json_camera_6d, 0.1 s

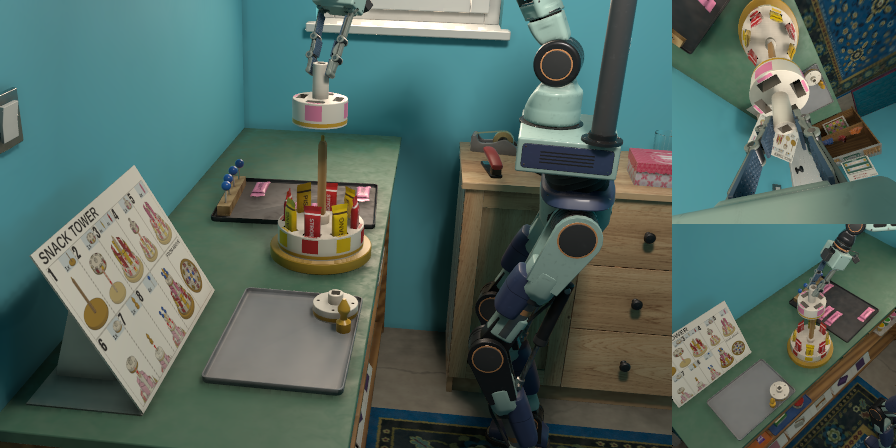R -28 -326 1623, -25 97 -6, 88 20 -42, 33. Base. Camera 1518, 2 -92 -39
{"arm": {"position": [-0.028, -0.326, 1.623], "rotation": [0.397, 0.158, 0.904, 0.883, 0.202, -0.423], "gripper": 0.033}, "base": [0.000, 0.000, 0.000]}

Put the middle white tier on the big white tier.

{"arm": {"position": [-0.024, -0.313, 1.644], "rotation": [0.398, 0.151, 0.905, 0.885, 0.195, -0.422], "gripper": 0.022}, "base": [0.000, 0.000, 0.000]}
